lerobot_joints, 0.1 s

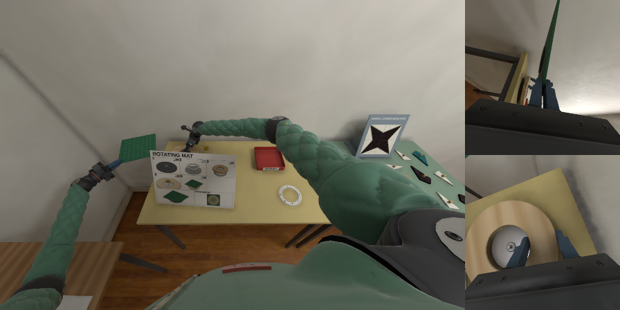R joints 69 13 -97 57 -83 39 -33, 956 101 40, 19 52 -83, 94 -35 0, 53. L joints 20 34 -7 62 129 -60 -10, 880 490 87, 65 -76 0, 0 0 100, 5. Torso joints 858. Base. Head -14 48. Camera 143 -14 815, 64 -17 -75, -25 -97 1
{"right_j1.pos": 68.5, "right_j2.pos": 13.1, "right_j3.pos": -96.8, "right_j4.pos": 57.3, "right_j5.pos": -83.2, "right_j6.pos": 38.6, "right_j7.pos": -33.5, "right_grip.pos": 48, "left_j1.pos": 19.6, "left_j2.pos": 33.8, "left_j3.pos": -7.2, "left_j4.pos": 61.9, "left_j5.pos": 129.2, "left_j6.pos": -59.7, "left_j7.pos": -9.7, "left_grip.pos": 4, "t1.pos": 858.1, "forward.pos": 0.0, "left.pos": 0.0, "turn_left.pos": 0.0, "pan.pos": -14.3, "tilt.pos": 48.0}

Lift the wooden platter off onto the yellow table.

{"right_j1.pos": 68.7, "right_j2.pos": 13.2, "right_j3.pos": -97.1, "right_j4.pos": 57.7, "right_j5.pos": -83.6, "right_j6.pos": 38.3, "right_j7.pos": -33.0, "right_grip.pos": 39, "left_j1.pos": 19.6, "left_j2.pos": 33.6, "left_j3.pos": -6.8, "left_j4.pos": 61.7, "left_j5.pos": 129.6, "left_j6.pos": -60.1, "left_j7.pos": -10.2, "left_grip.pos": 0, "t1.pos": 858.3, "forward.pos": 0.0, "left.pos": 0.0, "turn_left.pos": 0.0, "pan.pos": -14.3, "tilt.pos": 48.0}
